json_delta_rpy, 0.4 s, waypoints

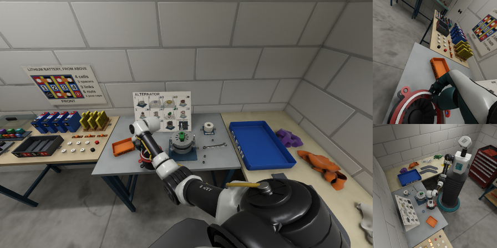R 610 -143 102, -6 -4 -100, 81 58 -7, 0, tips 15 41 124, 24 53 125, 6 53 124, -10 42 56, -22 41 51. Base. Head -37 41. Camera 61 -53 733, 60 -45 -66, -60 -80 0

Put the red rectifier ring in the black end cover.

{"arm": {"position": {"x": 0.6, "y": 1.4, "z": -39.9}, "rotation": {"roll": 0.1, "pitch": 0.1, "yaw": 0.2}, "thumb": {"thumb_x": 7.9, "thumb_y": 45.4, "thumb_z": -32.6}, "index": {"index_x": -7.2, "index_y": -25.8, "index_z": -14.3}, "middle": {"middle_x": -2.1, "middle_y": -22.6, "middle_z": -14.7}, "ring": {"ring_x": -0.2, "ring_y": 0.2, "ring_z": -0.3}, "little": {"little_x": 0.6, "little_y": -0.4, "little_z": 0.8}}, "base": {"forward": 0.1, "left": 0.1, "turn_left": 0.0}}
